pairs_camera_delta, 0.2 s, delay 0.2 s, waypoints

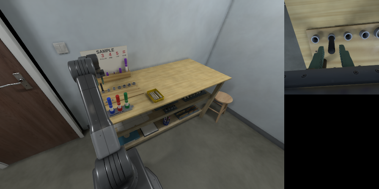R -379 -102 938, 0 76 65, 90 -28 33, 33. Base. Camera 1471, 0 -76 -65

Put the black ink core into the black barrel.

position x=+0 y=+4 z=+4 grip=-21 | base forward=+0 left=+0 turn_left=+0.0
